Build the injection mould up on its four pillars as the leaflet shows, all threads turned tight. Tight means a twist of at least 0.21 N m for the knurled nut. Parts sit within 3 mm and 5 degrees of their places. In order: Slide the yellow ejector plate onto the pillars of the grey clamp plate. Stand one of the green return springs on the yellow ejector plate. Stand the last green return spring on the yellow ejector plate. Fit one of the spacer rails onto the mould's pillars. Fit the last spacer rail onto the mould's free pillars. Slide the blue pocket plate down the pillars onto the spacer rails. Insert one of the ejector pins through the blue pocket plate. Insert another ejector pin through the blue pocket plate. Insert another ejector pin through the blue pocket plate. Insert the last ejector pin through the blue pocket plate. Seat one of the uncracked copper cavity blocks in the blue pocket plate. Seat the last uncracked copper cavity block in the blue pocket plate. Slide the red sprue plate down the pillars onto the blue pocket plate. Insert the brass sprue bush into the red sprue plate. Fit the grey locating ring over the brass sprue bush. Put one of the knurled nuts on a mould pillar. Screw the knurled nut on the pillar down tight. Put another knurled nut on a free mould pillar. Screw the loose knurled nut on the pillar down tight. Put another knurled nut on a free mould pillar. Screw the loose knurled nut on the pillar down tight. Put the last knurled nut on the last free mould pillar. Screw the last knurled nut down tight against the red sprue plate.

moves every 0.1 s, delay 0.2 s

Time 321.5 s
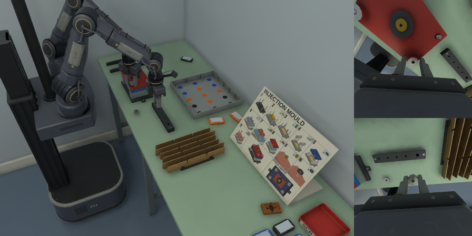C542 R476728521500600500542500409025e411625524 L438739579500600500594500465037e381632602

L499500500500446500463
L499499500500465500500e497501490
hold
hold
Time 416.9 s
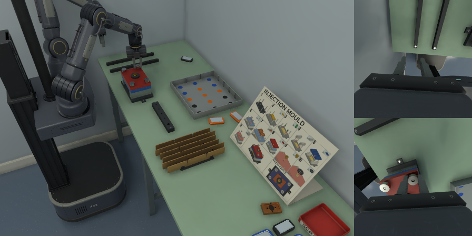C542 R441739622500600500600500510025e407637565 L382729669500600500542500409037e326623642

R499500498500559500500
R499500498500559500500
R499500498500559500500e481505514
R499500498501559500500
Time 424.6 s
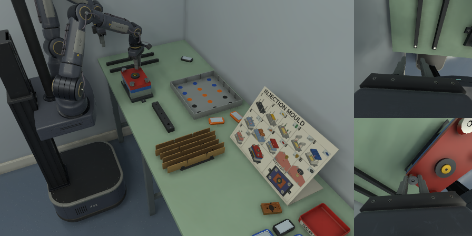C542 R441740622500600500457500410025e387642579 L382729669500600500542500409037e326623642

R499500498500535500500
hold
hold
R500500498500500500500
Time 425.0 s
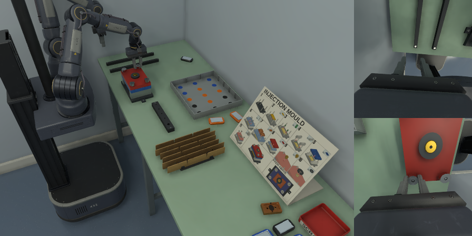C542 R441740622500600500409500459025e382646584 L382729669500600500542500409037e326623642

hold
R499500498500500500512
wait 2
R500500499
R500500500500495500500
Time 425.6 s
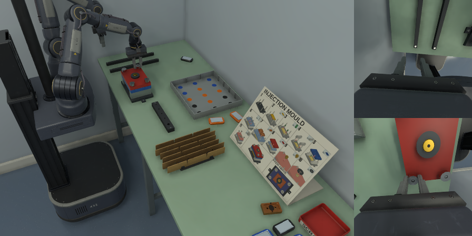C542 R441740622500600500408500462029e381646584 L382729669500600500542500409037e326623642

R500500499500476500500
R500499499501455500500
R500498498501444500500
R499499499500442500500e515491488
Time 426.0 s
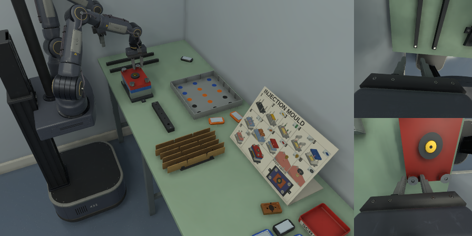C542 R441740622500600500414500450037e383646584 L382729669500600500542500409037e326623642

R499499499500441499500
R500499499500441499500
R500499498500441500500
R500499499500441500500
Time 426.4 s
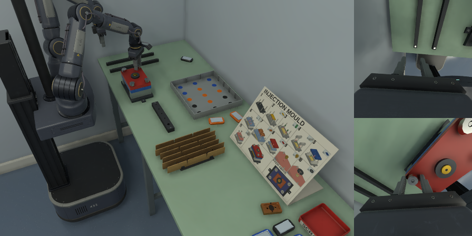C542 R441740622500600500478500402037e389641578 L382729669500600500542500409037e326623642

R499499499500442500500e517496489
R499499499500442500500
R499499499500443500500
R500499499500442500500
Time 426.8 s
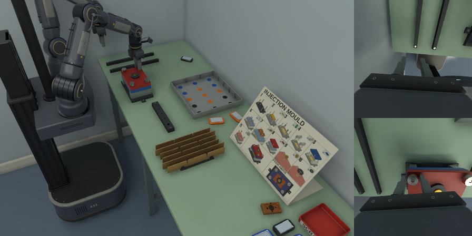C542 R441740622500600500560500420037e397639572 L383729669500600500542500409037e326623642

R500499499501442499500
R500500499501442500500e516500490
R499500498500442500500
R499500498500441499500
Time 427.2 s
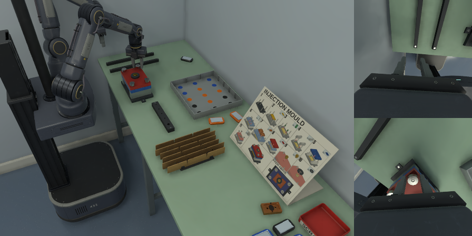C542 R441740622500600500600500491037e405638567 L382729669500600500542500409037e326623642

R499499499500442499500
R500499499500442500500
R500499499500443500500
R500499499500442500500
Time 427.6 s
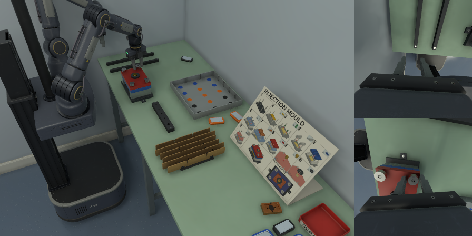C542 R441740622500600500573500569037e412638562 L382729669500600500542500409037e326623642

R499499499500442500500e514505492
R499499499501443500500
R499499499501441500500
R500499498500441499500
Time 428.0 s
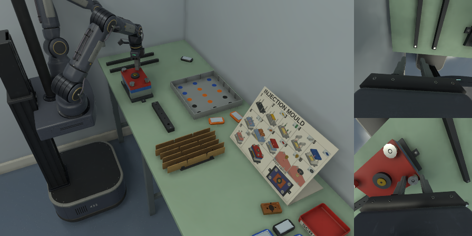C542 R441740622500600500498500600037e419640558 L382729669500600500542500409037e326623642

R500500498500442499500
R499500499500445500463
R499500499500465500500
hold
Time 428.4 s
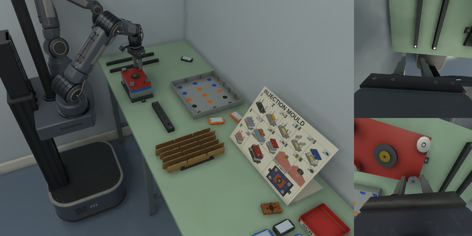C542 R441740622500600500423500564037e426643554 L382729669500600500542500409037e326623642

hold
hold
hold
R500499499500504500500
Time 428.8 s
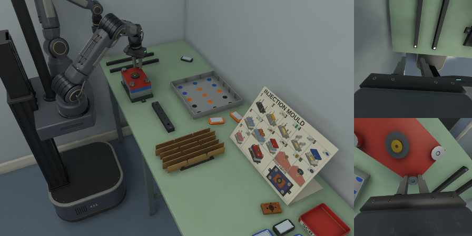C542 R441740622500600500407500538025e428645553 L382729669500600500542500409037e326623642

R500499499500524500500
R500500499500546500500e487492507
R500500499500559501500
R500500499500560501500
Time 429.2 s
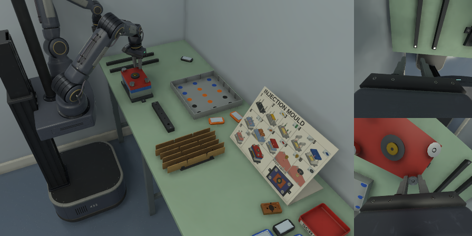C542 R441740622500600500419500558025e428644554 L382729669500600500542500409037e326623642

R500500499500560500500
R500500499500560500500
R500500499500559500500e481494510
R500500498500561500500
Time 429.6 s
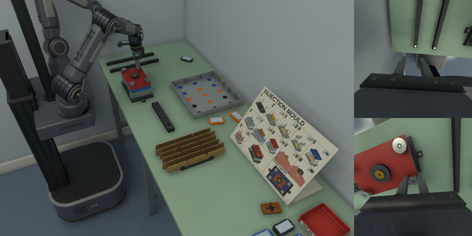C542 R441740622500600500490500600025e421641557 L382729669500600500542500409037e326623642

R500500498500562500500
R500500498500561500500
R500500498500560500500
R500500498500560500500e480498513
